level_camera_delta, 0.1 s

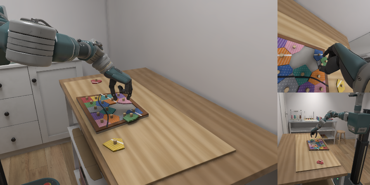R -72 365 847, 0 100 -1, 99 0 13, 22, tips 15 21 124, 15 72 126, 7 44 74, -10 40 66, -21 39 60. Base. Camera 460, 0 38 93, 100 1 0

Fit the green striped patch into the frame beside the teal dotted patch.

R510502490500525499500t500500500i501500500m500500500r500500500l500500500 B500500500
